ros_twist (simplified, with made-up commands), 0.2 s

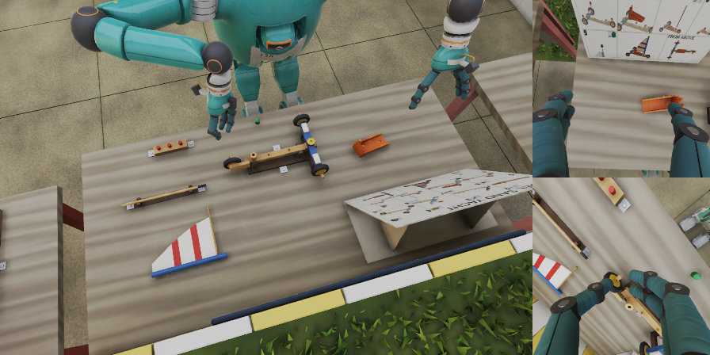R 445 -264 941, 21 -14 -97, -74 62 -25, 21, tips 0 -20 145, 12 19 147, -12 18 146. L 544 340 1006, 42 0 -91, 0 -100 0, 126, tips 0 75 145, 12 -74 147, -12 -74 147. Base. Camera 940 -260 1715, -38 10 -92, 26 96 0

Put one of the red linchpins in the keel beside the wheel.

right_twist: {linear: {x: -0.101, y: -0.205, z: -0.038}, angular: {x: 0.14, y: 0.35, z: 0.38}}
right_gripper: {position: 0.022}
right_thumb: {thumb_x: 0.000, thumb_y: 0.000, thumb_z: 0.000}
right_index: {index_x: 0.000, index_y: 0.000, index_z: 0.000}
right_middle: {middle_x: 0.000, middle_y: 0.000, middle_z: 0.000}
left_twist: {linear: {x: 0.000, y: 0.000, z: 0.000}, angular: {x: 0.00, y: 0.00, z: 0.00}}
left_gripper: {position: 0.126}
left_thumb: {thumb_x: 0.000, thumb_y: 0.000, thumb_z: 0.000}
left_index: {index_x: 0.000, index_y: 0.000, index_z: 0.000}
left_middle: {middle_x: 0.000, middle_y: 0.000, middle_z: 0.000}
cmd_vel: {linear: {x: 0.000, y: 0.000}, angular: {z: 0.00}}
